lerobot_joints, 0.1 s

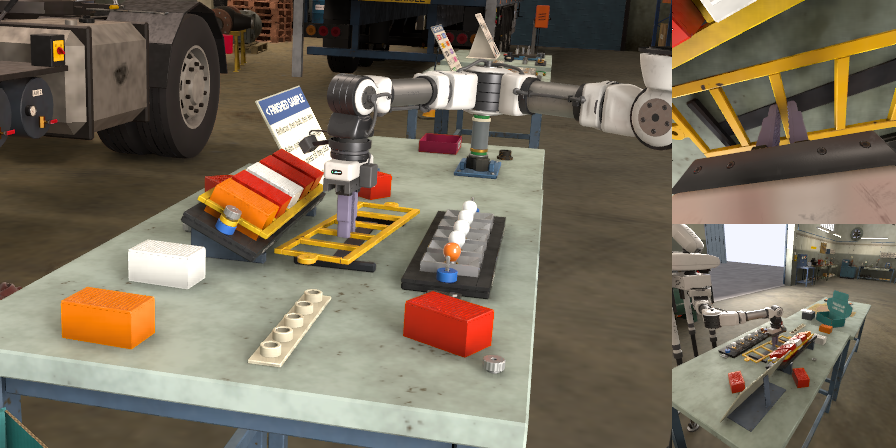R joints 35 90 -89 98 -90 92 72, 750 124 32, 0 0 -100, -16 -99 0, 12. Torso joints 623. Base. Camera 464 1582 427, 20 -95 -25, -98 -21 4
{"j1.pos": 35.3, "j2.pos": 90.3, "j3.pos": -88.5, "j4.pos": 98.0, "j5.pos": -89.5, "j6.pos": 91.7, "j7.pos": 71.9, "grip.pos": 11, "t1.pos": 623.2, "forward.pos": 0.0, "left.pos": 0.0, "turn_left.pos": 0.0}

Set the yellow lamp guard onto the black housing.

{"j1.pos": 36.3, "j2.pos": 91.7, "j3.pos": -86.8, "j4.pos": 100.9, "j5.pos": -87.7, "j6.pos": 93.0, "j7.pos": 73.3, "grip.pos": 7, "t1.pos": 623.3, "forward.pos": 0.1, "left.pos": 0.3, "turn_left.pos": 0.0}
